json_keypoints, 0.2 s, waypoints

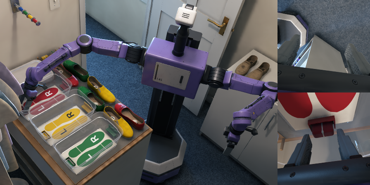R 504 -737 864, 43 -23 -88, 46 89 -1, 53. L 419 379 979, 0 0 -100, 100 0 0, 94. Base. Camera 1414 84 2204, -68 -13 -72, -30 95 11
{"right": {"points": [452.5, -709.9, 968.9, 486.8, -769.8, 864.1, 520.3, -704.6, 863.5]}, "left": {"points": [419.3, 378.9, 1099.2, 476.1, 378.7, 979.1, 362.1, 378.9, 979.3]}, "base": [0.0, 0.0, 0.000]}

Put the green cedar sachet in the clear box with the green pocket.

{"right": {"points": [433.7, -695.8, 1012.2, 462.8, -757.6, 907.0, 500.9, -694.9, 906.2]}, "left": {"points": [418.5, 379.0, 1099.5, 475.5, 378.8, 979.4, 361.5, 379.0, 979.5]}}
